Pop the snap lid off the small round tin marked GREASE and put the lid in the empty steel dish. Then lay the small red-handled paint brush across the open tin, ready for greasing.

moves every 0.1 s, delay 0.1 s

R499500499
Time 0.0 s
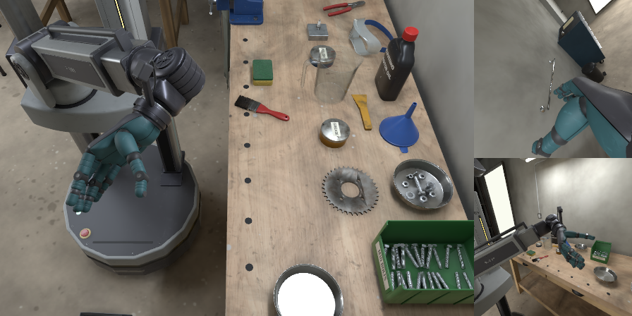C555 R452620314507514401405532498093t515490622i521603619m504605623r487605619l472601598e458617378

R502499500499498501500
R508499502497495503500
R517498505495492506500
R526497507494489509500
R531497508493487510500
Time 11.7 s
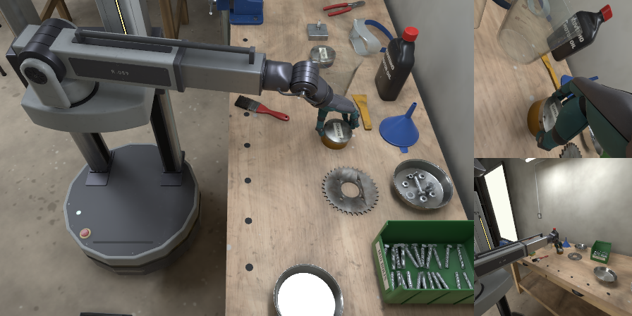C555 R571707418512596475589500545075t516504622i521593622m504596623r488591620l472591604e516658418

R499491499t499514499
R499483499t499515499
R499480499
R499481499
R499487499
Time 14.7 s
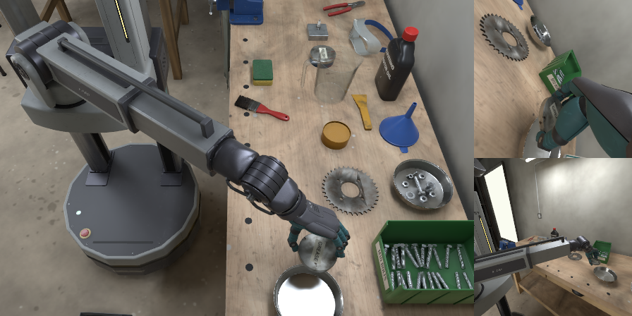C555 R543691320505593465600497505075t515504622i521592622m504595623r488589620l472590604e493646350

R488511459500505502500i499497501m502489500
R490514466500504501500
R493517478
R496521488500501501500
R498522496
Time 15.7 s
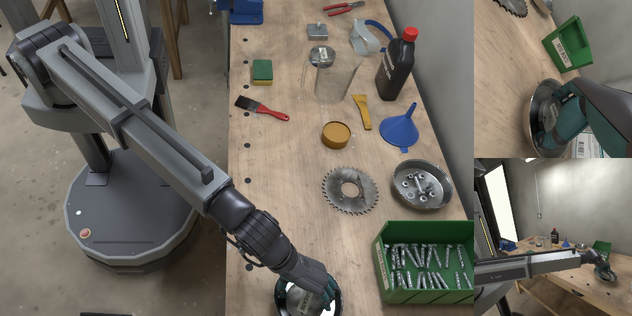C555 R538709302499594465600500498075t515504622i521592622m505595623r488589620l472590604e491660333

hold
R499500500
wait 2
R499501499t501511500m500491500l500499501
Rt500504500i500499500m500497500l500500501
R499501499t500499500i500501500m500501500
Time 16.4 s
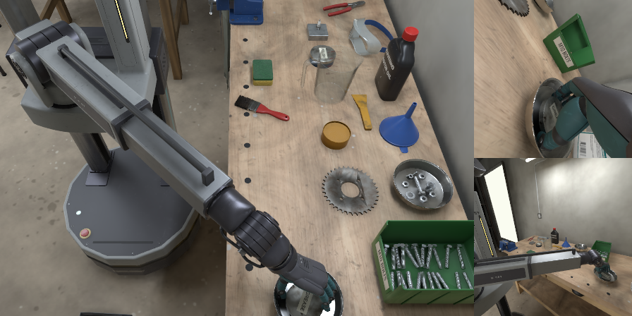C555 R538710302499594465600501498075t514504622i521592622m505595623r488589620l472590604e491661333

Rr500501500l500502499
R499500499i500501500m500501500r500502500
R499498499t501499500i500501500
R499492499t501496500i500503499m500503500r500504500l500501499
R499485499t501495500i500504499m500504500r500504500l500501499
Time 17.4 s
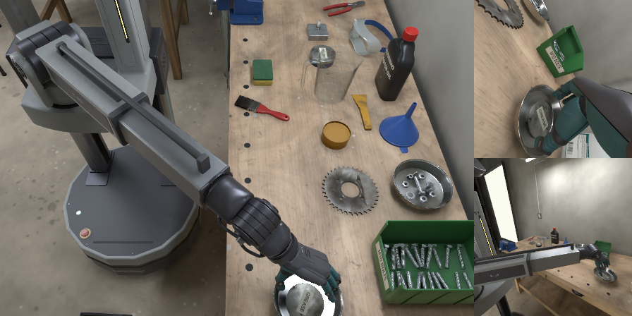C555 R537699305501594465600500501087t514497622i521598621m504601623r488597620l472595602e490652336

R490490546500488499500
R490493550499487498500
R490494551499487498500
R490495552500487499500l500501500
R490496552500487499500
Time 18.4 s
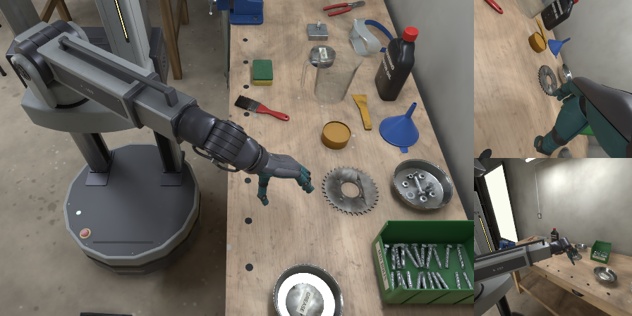C555 R528691359520592467589496546086t515497622i521598621m504598623r488598620l472597601e473647373

R490501552502486501500
R490502552502486502500
R491503551502486502500
R491504551502486503500
R491505551503486503500
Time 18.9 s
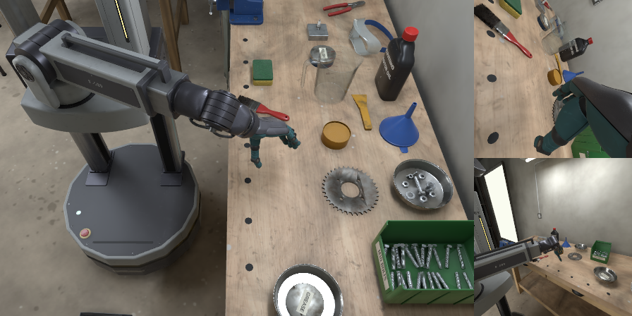C555 R523692388526593474575498566086t515497622i521598621m504598623r488598620l472597601e469648391

R491505551503487503500
R492506551503487504500
R492507551503486504500
R492508550503486504500
R492508550503487505500
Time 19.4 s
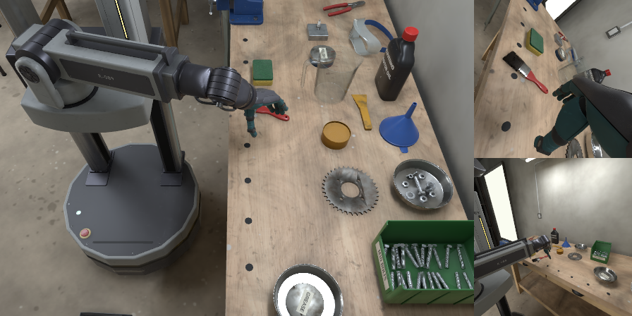C555 R519696417525596484556499583086t515497622i521598621m504598623r488598620l472597601e470649407

R492509550502487505500
R493509546502488504500
R493508539502489504500
R494506527502492503500
R495503516502496502500
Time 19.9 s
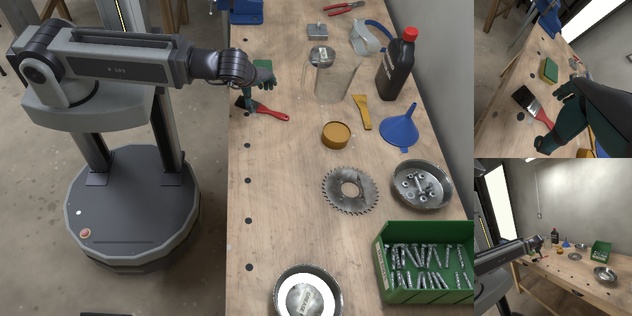C555 R514701443520598492535501594086t515497622i521598621m504598623r488598620l472597601e473652423

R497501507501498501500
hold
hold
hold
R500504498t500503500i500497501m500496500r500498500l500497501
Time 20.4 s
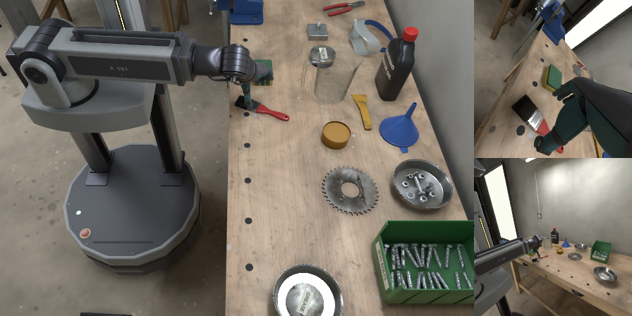C555 R513702447518598494531500595086t515497622i521598621m504598623r488598620l472597601e474653426

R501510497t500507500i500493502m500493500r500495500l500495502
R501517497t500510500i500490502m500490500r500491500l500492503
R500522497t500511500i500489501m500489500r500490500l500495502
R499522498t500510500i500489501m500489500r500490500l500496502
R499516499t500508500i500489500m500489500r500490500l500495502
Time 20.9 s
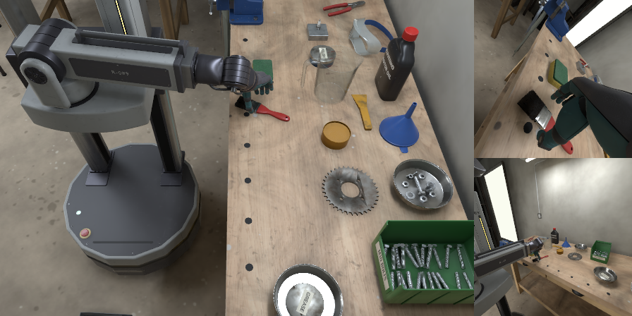C555 R514710446518598494531500595064t515508622i521586623m504587623r488588620l472589604e474659425

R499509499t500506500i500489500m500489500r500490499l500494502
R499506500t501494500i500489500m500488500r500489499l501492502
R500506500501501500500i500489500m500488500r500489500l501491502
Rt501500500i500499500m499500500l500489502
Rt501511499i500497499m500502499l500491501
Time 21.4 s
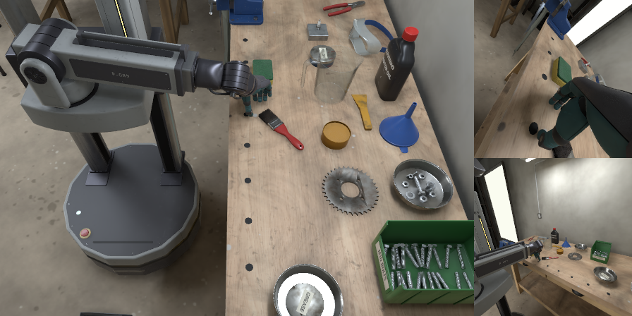C555 R514713447518598495532499595050t515506622i521573623m504569623r488572619l473579607e474663425

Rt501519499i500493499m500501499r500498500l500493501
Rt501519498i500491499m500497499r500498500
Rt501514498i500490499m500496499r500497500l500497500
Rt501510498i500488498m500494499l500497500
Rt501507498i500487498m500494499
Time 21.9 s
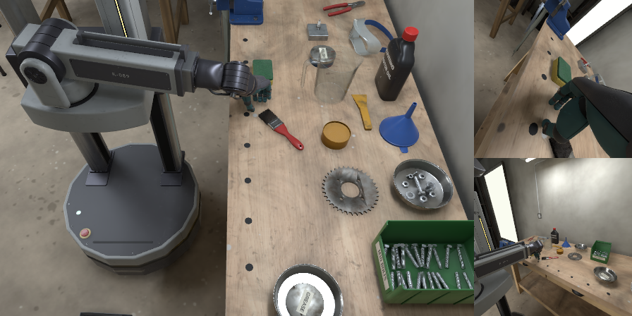C555 R514713447518598495532499595029t516526620i521572623m504569622r488568620l473570608e474663425

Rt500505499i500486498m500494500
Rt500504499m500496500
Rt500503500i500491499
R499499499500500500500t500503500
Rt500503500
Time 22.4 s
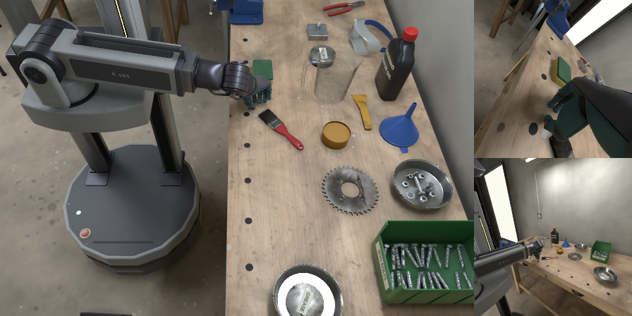C555 R514714447518598495532499595014t516534619i521563622m504562621r488567620l472568608e474663425

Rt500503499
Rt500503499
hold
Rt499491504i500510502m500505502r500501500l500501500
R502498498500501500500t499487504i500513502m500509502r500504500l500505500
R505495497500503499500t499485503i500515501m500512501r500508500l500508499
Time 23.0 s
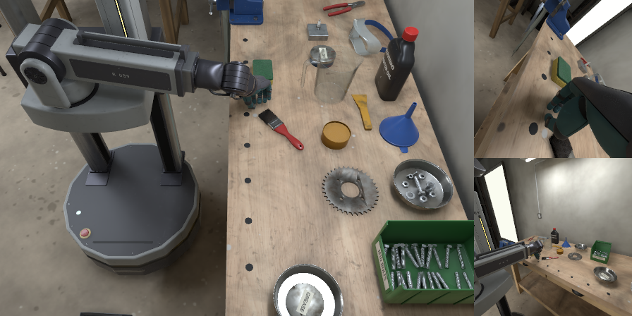C555 R514713447518598495532499595015t516533620i521562622m504564622r488567620l472569608e474663425

R506491496500505499500t499487501i500513500m500512500r500510500l500510499
R505487495499508499500t500488501i500512500m500511500r500511500l500510498
R506486492499510499500t500488500i500512500m500511500r500511500l500509498
R508487490499511498500t500489500i500510500m500510500r500510500l500509498
R509489488499511498500l500507498
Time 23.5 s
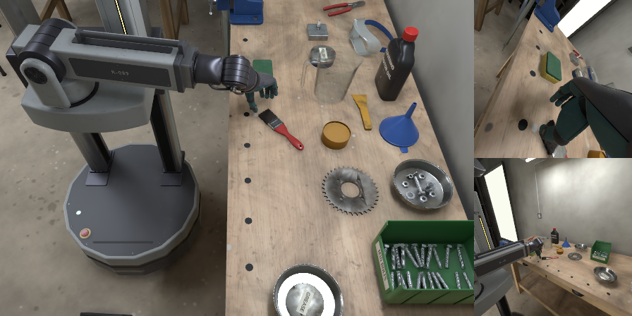C555 R518708444518598491545499589053t515514622i521582623m504582623r488582620l473583606e474659425

R509491487499511498500
R508493486498511499500
R508495486498510499500
R509497486499510498500
R509499486499511498500
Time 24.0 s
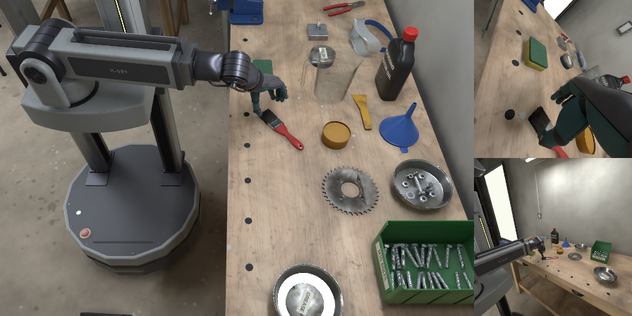C555 R523704437518597485562500578064t515508622i521587623m504587623r488587620l473588605e474655424

R508501486499511498500
R508502486498511498500
R508505487498510499500
R507509489499508499500
R504512492500505499500
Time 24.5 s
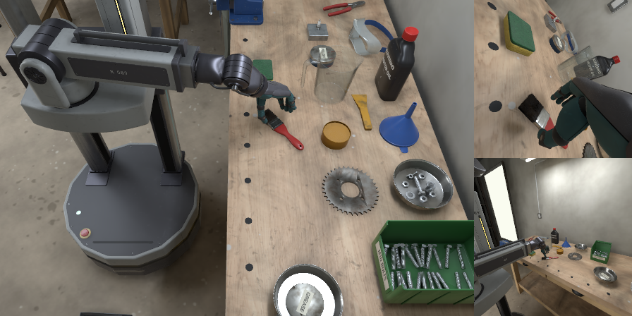C555 R528706430517596479576500565064t515508622i521587623m504587623r488587620l473588605e475657423

R501514496500503499500
R500513498
R499508499
R499503499
hold
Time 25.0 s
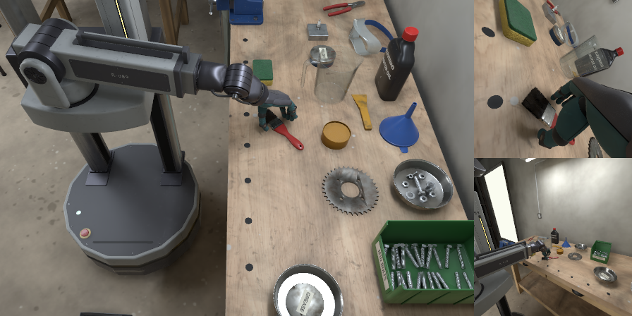C555 R529712428517596479579500561064t515508622i521587623m504587623r488587620l473588605e476662423

hold
R499501499t500501500i500501500m500499500l500499500
R500502499t500504500i500498500m500496500r500497500l500496501
Rt500507500i500494500m500492500r500494500l500493502
Rt500510500i500491500m500490500r500490500l500494502
Rt500510500i500490500m500489500r500489500l500494502
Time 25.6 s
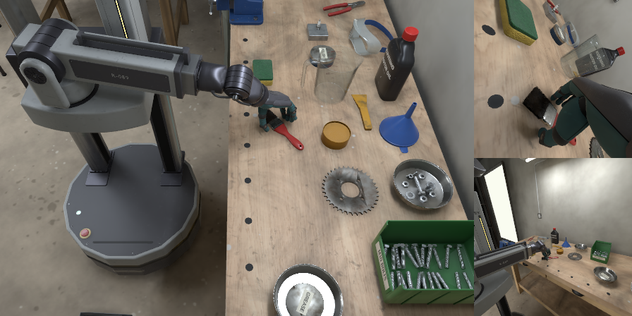C555 R530713428517596478579500561058t515511622i521585623m504583623r488585620l473585605e476663423

Ri500490500m500489500r500489500l500492501
Rt500505500i500490500m500490500r500489500l500490501
Rt500501500i500493500m499500500r500494500l500490501
Rt500493500i500493500m500501500r500495500l500495500
Rt501501499i500496499m500498499r500496500l500495500
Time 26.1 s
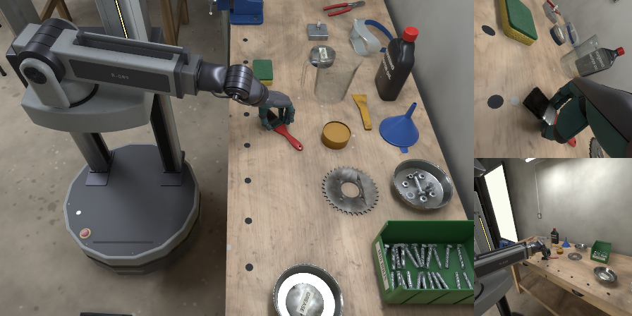C555 R530713429517596479579500562038t515519622i521572623m504571623r488569620l472572608e476663423

R499499499t501509498i500494499m500495499
R499497499t502518496i500494498m500493498l500497500
R499489499t501515497i500494499m500496499
R499480499t501516497i500490499m500493499r500498500l500497500
R499473499t501514497r500497500l500497500
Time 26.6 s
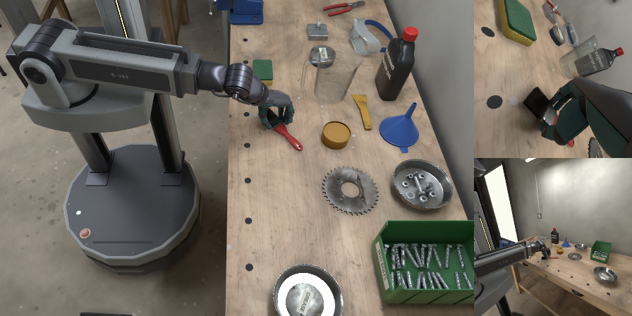C555 R529711428517596479579500561036t515519621i521571623m504570623r488565620l472567608e476661423

R499470500t501514497i499486498r500496500l500496500
R499475499i499485498
R499484499
R499493499
hold
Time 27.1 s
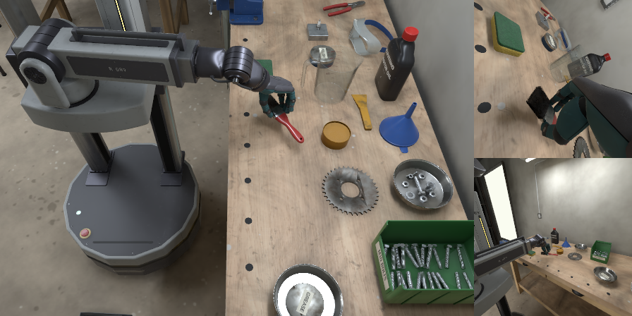C555 R529699429517596479579500562033t515520622i521570624m504565622r488561620l472562608e476651423

hold
R504498498499500499500i499489498m501499500
R511496496
R521494495499500498500
R530494493499500496500
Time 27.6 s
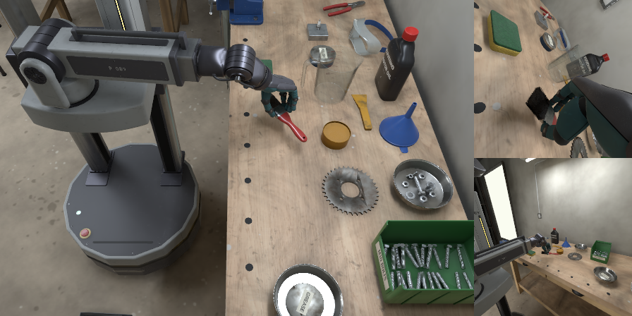C555 R532698428518596478579500562033t514519622i521569624m504565622r488561620l472562608e478651423

R537494491498500495500
R542495490497500494500
R544498490497500494500t503516497i499489498
R544501490498501494500
R540504491498501494500t503517496
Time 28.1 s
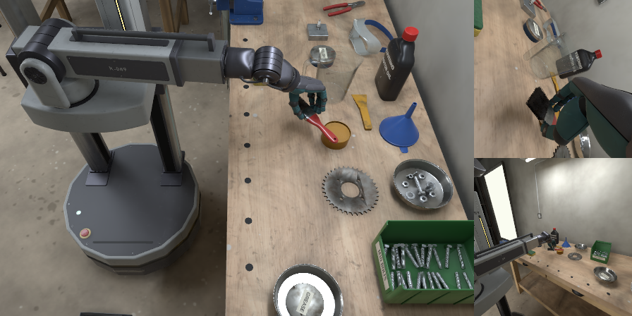C555 R553696424525593474579496562033t514519622i521569624m504565623r488561620l472562608e495650420

R533507492498500495500
R522509494499500496500
R513510496499500497500i499486497
R505510498
R501510499
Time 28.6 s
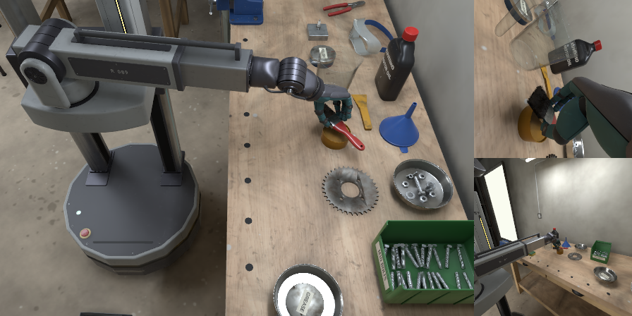C555 R569700420532590471579492561033t515520622i521571624m504565623r488561620l472562608e508656418

R499506499t502515497
R498503499
hold
R499500499
hold
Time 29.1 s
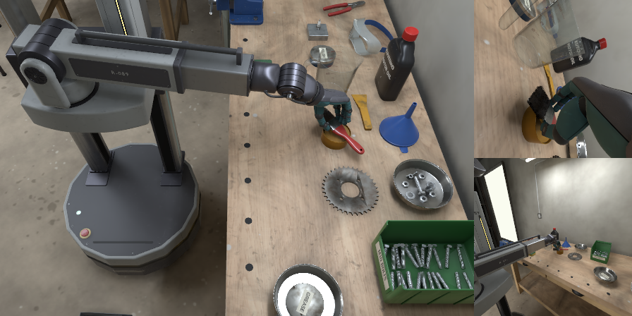C555 R570703420532590471579492561033t515520622i521570623m504565623r488561620l472562608e508659418

hold
R499501499t501512498i500490499
R499502499t500504500i500497500m500499500
Rt500499500i500500499m500501500
Ri499500500r500501500l500501500
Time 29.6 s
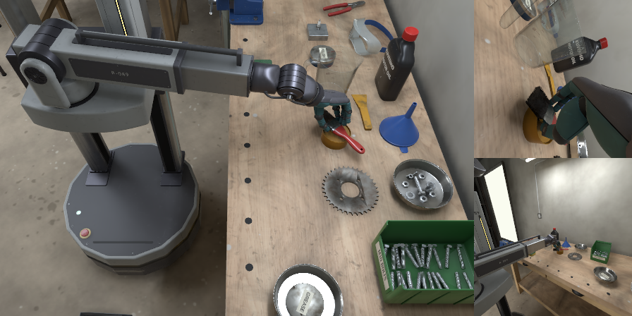C555 R570704420532590471579492561034t515519622i521571624m504565623r488561620l472562608e508659418

Rt500499500i500501500m500502500r500502500l500502500
R499498499i500502500m500502500
R499493499t500497499i500503499m500504500r500504500l500504500
R499487499t500495499i500508499m500509500r500508500l500509500
R498480500t500493500i500509499m500513500r500509500l500513500
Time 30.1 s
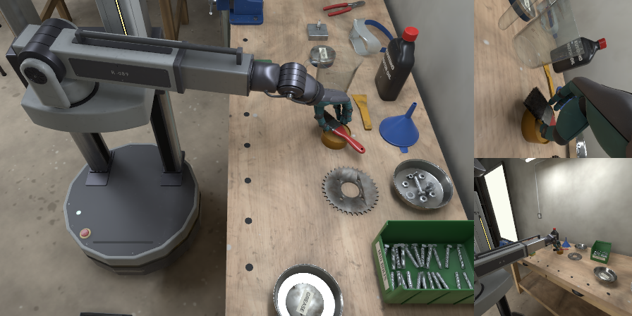C555 R570702420532590471579492561040t515516622i521573624m504569623r488564620l473565608e508659418

R496474500t500492500i500510499m500514500r500514500l500515499
R492470500500500499500t500495500i500506500r500512500l500513498
R488467500500500497500t500499500r500512499l500509498
R486468500500500497500t500502500
R486472500500500497500
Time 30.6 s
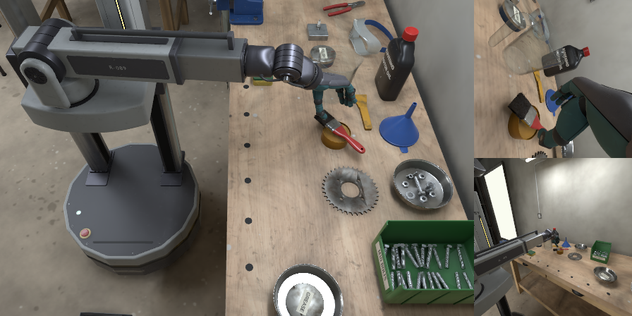C555 R566687421535589471578490561060t515509622i521585623m504584623r488582620l472584606e505647419

R489480500r500502500
R492488500500500499500
R496494499
hold
R499499499
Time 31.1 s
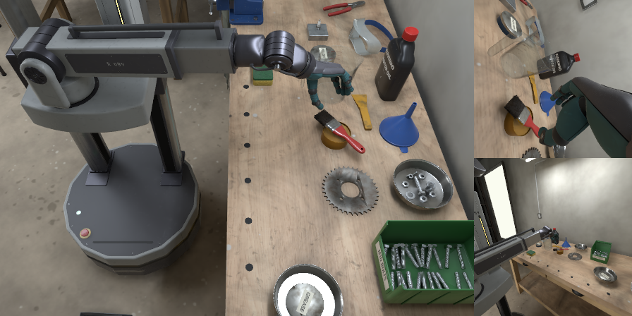C555 R562680421537588470578488561058t515511622i521585623m504584623r488585619l472585605e499641420

hold
hold
hold
hold
hold
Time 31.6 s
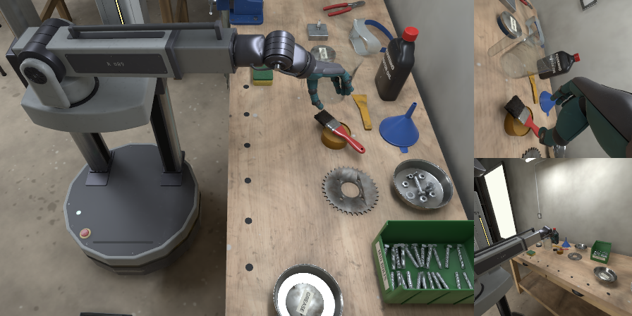C555 R562680421537588470578488561058t515511622i521585623m504584623r488585619l472585605e499641420

hold
hold
hold
hold
hold
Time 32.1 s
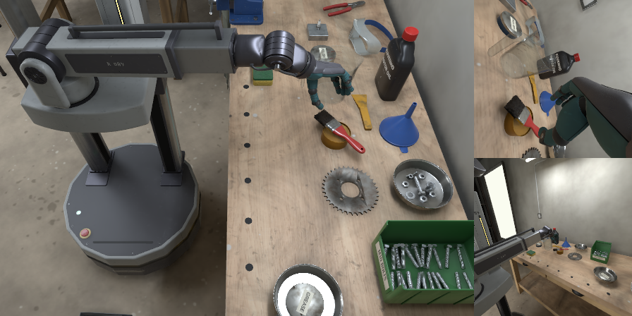C555 R562680421537588470578488561058t515511622i521585623m504584623r488585619l472585605e499641420

done
